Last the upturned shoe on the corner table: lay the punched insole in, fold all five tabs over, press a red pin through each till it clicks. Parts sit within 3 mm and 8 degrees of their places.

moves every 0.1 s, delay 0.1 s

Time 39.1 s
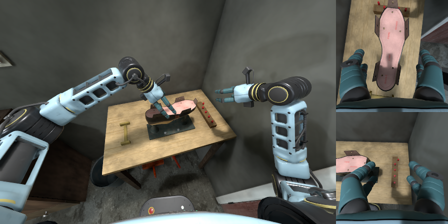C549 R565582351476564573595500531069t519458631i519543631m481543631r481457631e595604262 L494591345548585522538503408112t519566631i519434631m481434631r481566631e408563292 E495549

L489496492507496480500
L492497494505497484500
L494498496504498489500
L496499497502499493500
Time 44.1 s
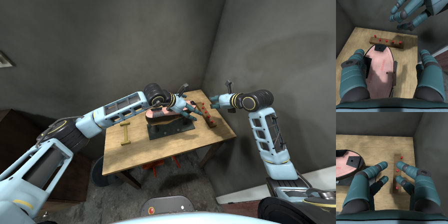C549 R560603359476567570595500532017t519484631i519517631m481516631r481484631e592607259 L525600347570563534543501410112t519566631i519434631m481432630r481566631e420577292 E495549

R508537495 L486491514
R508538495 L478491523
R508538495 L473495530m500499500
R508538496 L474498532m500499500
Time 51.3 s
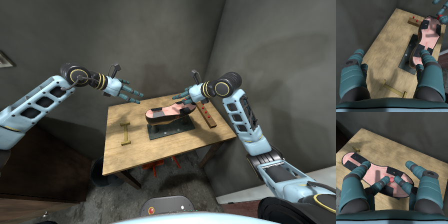C549 R515591356448567553571500570073t519447633i519536633m481512630r481487630e581601281 L455585359554569547566500425112t519566631i519434631m481434631r481566631e384566271 E495549

R427502484501489500500
R432502485501490500500
R439502486501491501500
R453501489500493501500
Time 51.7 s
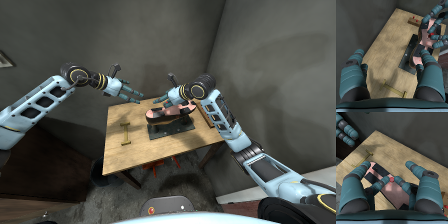C549 R493591352443567547563499578073t519447633i519536633m481512630r481487630e569601286 L455585359554569547566500425112t519566631i519434631m481434631r481566631e384566271 E495549

R467500492
R482500495
hold
R497500498
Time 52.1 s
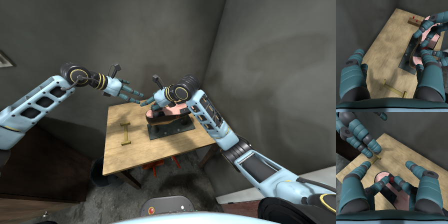C549 R480592349440567543558500581073t519447633i519536633m481512630r481487630e562601288 L455585359554569547566500425112t519566631i519434631m481434631r481566631e385566271 E495549

hold
hold
hold
hold
hold
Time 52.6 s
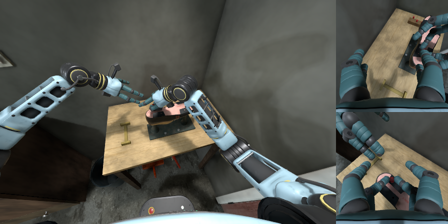C549 R479592349439567543558500582073t519447633i519536633m481512630r481487630e561601288 L455585359554569547566500425112t519566631i519434631m481434631r481566631e385566271 E495549

R502499499 L502499499
R503499499 L503499499
hold
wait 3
R501503499 L511501499
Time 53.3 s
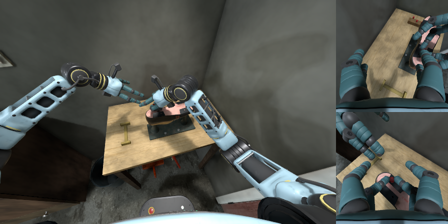C549 R479592349440567543558500582073t519447633i519536633m481512630r481487630e561601288 L455585359554569547566500425112t519566631i519434631m481434631r481566631e385566271 E495549

R501506500 L522503500500499500500
R501508500 L534505501
R502509499 L539506502
R502508498 L537508502
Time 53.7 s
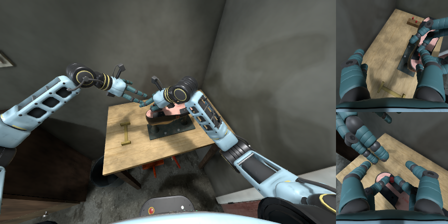C549 R479593349440567543558500582073t519447633i519536633m481512630r481487630e562601287 L460586359554569548566500425112t519566631i519434631m481434631r481566631e387567273 E495549

R501508498 L530511502500500500500
R501506498 L521513503
L513515503
R500502499 L508512503
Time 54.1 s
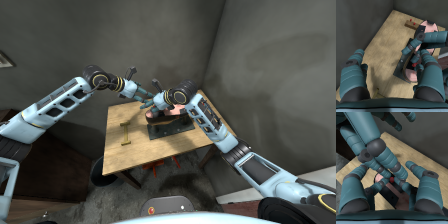C549 R479596349439567543558500582073t519447633i519536633m481512630r481487630e562602286 L470589360554570548566500425112t519566631i519434631m481434631r481566631e391568278 E495549

L505509502
R500500499500499500500
R501500499
R501500499e503498502 L501501499
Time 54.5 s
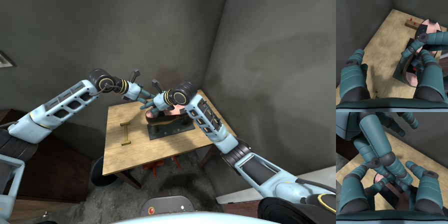C549 R479597349439567543558500582073t519447633i519536633m481512630r481487630e562603286 L472592362554570548566500425112t519566631i519434631m481434631r481566631e393570279 E495549

hold
hold
hold
R501501499 L500502499
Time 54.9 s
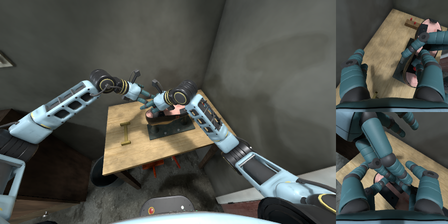C549 R479597349439567542557500582073t519447633i519536633m481512630r481487630e563602286 L472593362554570548566500425112t519566631i519434631m481434631r481566631e393570279 E495549

R500503499 L500505499
L501507499
R500504499 L501507499
R501504499 L500508500
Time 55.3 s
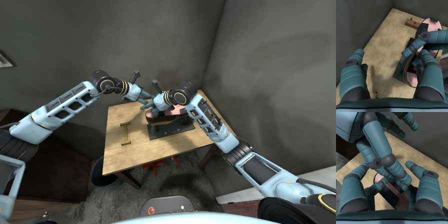C549 R479597349439567542557500582073t519447633i519536633m481512630r481487630e563602286 L472594362554570548566500425112t519566631i519434631m481434631r481566631e393570279 E495549

R501504500 L500509501
R501504500 L499511503
R500502500 L499512504
R500502499 L498513504
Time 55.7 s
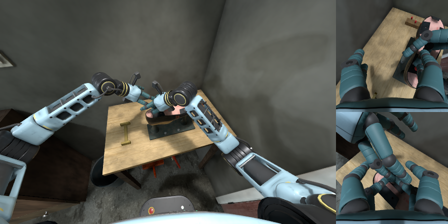C549 R479598349439567542557500582073t519447633i519536633m481512630r481487630e563603286 L472596362554569547566499425112t519566631i519434631m481434631r481568630e393571279 E495549

R500502499 L498515505r500496502
R500502500 L497516505r500493503
R500502501 L498517505r500490504
R500502501 L498517505r500486506
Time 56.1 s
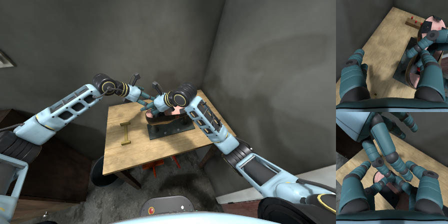C549 R479599349439567542557500582073t519447633i519536633m481512630r481487630e563603286 L471598364556569546566497425112t519566631i519434631m481434631r481575627e393572280 E495549

L498516504r500483507
Lr500480509
Lr500478509
L500511500r500476509
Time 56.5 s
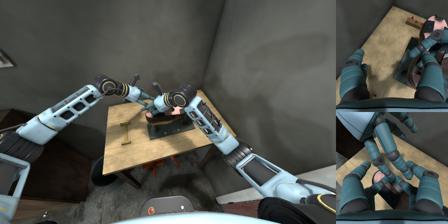C549 R479600349439567542557500582073t519447633i519537633m481512630r481487630e563603286 L470600365557569545566494425112t519567631i519434631m481434631r481577626e394573280 E495549

Lt500499500r500473510
Lr500472510
Lr500470510
Rt500494499i500507500m500503500r500497500 Lr500469510
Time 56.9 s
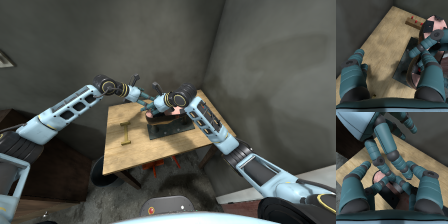C549 R479600349439567542557500582073t519447633i519537633m481512631r481488630e563603286 L471599365557569545566494425112t519566631i519434631m481434631r481575627e394573280 E495549

Rr500497499 Lr500467510
Rt500494499i500507499 Lr500466510
Rt500495499i500507499m500503499r500496500 Lr500465509
Ri500507500m500501500r500498502 Lr500464509
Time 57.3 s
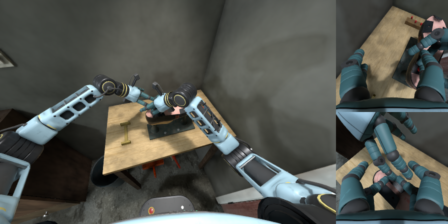C549 R479599349439567543557500582084t519442632i519542633m481516631r481485629e563603286 L471599365557569545566494425112t519566631i519434631m481434631r481573628e394573280 E495549

Rt500496500i500505500r500499501 Lr500463509
Rt500497500i500504500r500500501 Lr500463509
Rt500496500i500504500 Lr500462509
Rt500497499 Lr500461509
Ri500503500 Lr500460508
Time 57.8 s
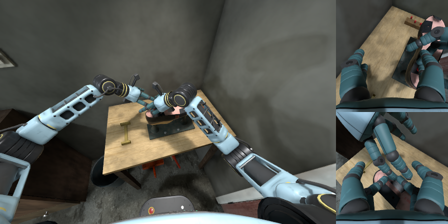C549 R479599350439567543557500582100t519434632i519551633m481518631r481483631e563603287 L471599365557569544566494425112t519566631i519434631m481434631r481571629e394573281 E495549

Ri500503500m500499500 Lr500459508
Ri500503500 Lr500459508
Ri500503500 Lr500458508
Ri500503500 Lr500457508
Ri500503500 Lr500456508
Ri500503499
Ri500503499 Lr500455507
R499502503i500503499
R498503504i500502500 Lr500455507
R498503505 Lr500454507
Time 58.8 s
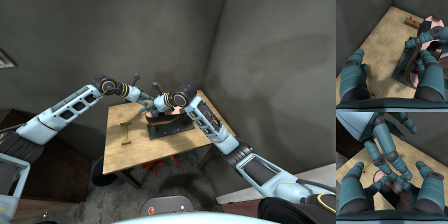C549 R479599350439567543557500582108t519434631i519558632m481518631r481483631e563603287 L471599365557569544566493425112t519566631i519434631m481434631r481569630e394573281 E495549

Ri500501500 Lr500453507
Ri500502500
hold
Ri500502500 Lr500453506
Ri500502500
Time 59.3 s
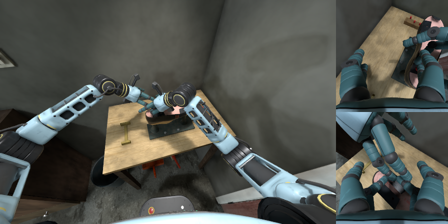C549 R479599350439567543557500582112t519434631i519562632m481517631r481483631e563603287 L471599365557569544566493425112t519566631i519434631m481434631r481568630e394573281 E495549

Ri500503499
R501500501i500503499 L498510505r500453506
R504498499i500503499 L499505502
R511493497500501500500 L499497499r500453506
R518488497 L499488495r500454505
R528484500500503500500i500501500 L495479491r500456504
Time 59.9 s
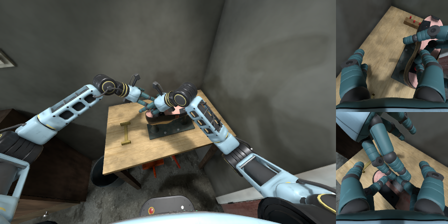C549 R480599350439567543557500582112t519434631i519565631m481517631r481483631e563603286 L471598364557569544566494425112t519566631i519434631m481434631r481565632e394572280 E495549

R539483504500505500500 L489472487r500461502
R550485509500507500500 L486468480r500509499
R561488512500509500500 L484469476501500502500r500534496
R568492516501510500500 L485476478r500537495
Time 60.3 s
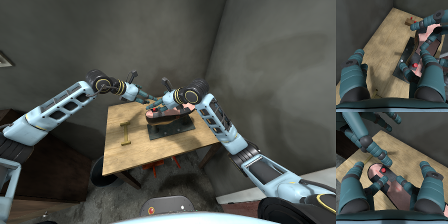C549 R491594349441567545561500579112t519434631i519566631m481517631r481483631e570603283 L469591359554570547567499425112t519566631i519434631m481434631r481527637e391569276 E495549

R571495520500510500500 L488484484r500525494
R571496522500511500500 L492491490r500513496
R571496522500511500500
R571496521501511499500
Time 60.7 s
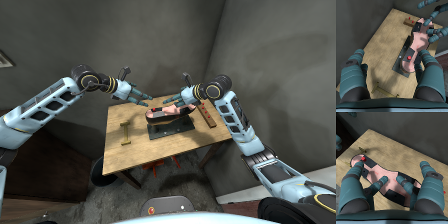C549 R512592355445566551569500573112t519434631i519566631m481517631r481483631e580602280 L465585354553570547567500425112t519566631i519434631m481434631r481563632e386566273 E495549

R571497521501511499500
R571501520501511500500 L500499498
R570506518500512500500e526494484
R567515515500512500500
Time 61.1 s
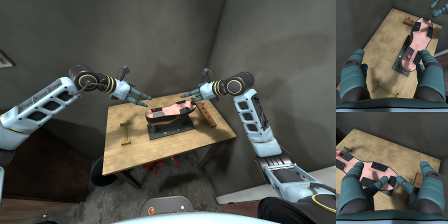C549 R534591362452566557576500564112t519434631i519566631m481517631r481483631e589600276 L464585353553570547566500425112t519566631i519434631m481434631r481566631e386566272 E495549

R563524511500512499500
R555536508501512500500
R544546505501513500500
R532556502501514500500
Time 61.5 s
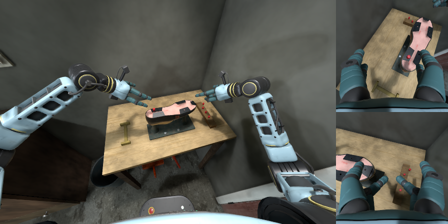C549 R554597367459566563584500555112t519434631i519566631m481517631r481483631e595600269 L464585353553570547566500425112t519566631i519434631m481434631r481566631e385566272 E495549

R521563500500514499500
R513565499500514499500
R508563498500513499500
R504552497501511500500
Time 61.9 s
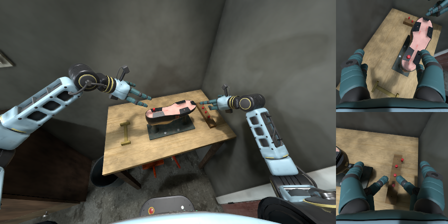C549 R563615368468566568591500542112t519434631i519566631m481517631r481483631e594606260 L464585353553570547566500425112t519566631i519434631m481434631r481566631e385566272 E495549

R503538497500508500500
R501523498
R501512499
R500506499
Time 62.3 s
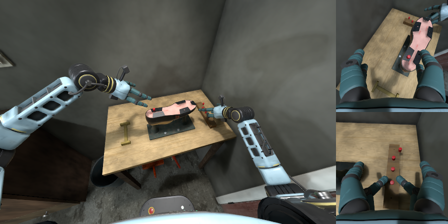C549 R564629367475565571594500533112t519434631i519566631m481517631r481483631e590610254 L464585354553570547566500425112t519566631i519434631m481434631r481566631e386566272 E495549

hold
hold
hold
hold
hold
